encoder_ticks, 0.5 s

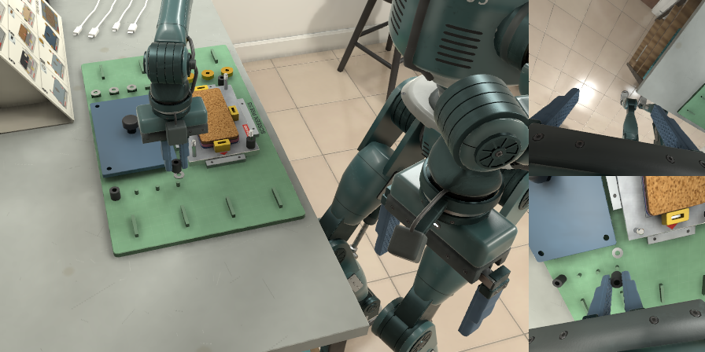R joints 89 40 -103 93 -92 76 -18, 492 -193 70, 0 0 -100, -95 32 0, 17. L joints 123 53 -108 83 -72 101 -152, 489 343 319, 0 0 -100, 0 -100 0, 110. Torso joints 381. Base. Camera 864 553 842, -44 -57 -70, -81 58 3
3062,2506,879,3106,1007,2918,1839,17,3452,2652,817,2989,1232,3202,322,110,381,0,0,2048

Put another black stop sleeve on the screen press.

3091,2654,880,3288,993,2946,1871,0,3452,2652,817,2988,1232,3202,322,110,381,0,0,2048
